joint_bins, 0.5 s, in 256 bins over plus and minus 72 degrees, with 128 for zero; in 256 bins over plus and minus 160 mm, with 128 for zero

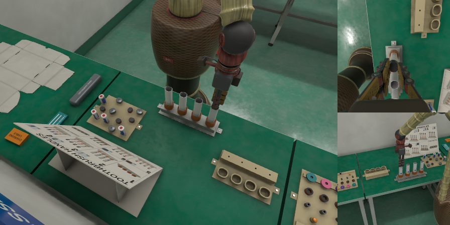R joints -40 12 37 93 1 39 -53, 435 347 185, -1 0 -100, 100 6 -1, 19. Torso joints 298. Base. Camera 895 424 787, -47 -29 -84, -50 86 -2

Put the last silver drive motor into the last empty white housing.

128 129 129 128 128 126 128 61 128 128 128 128
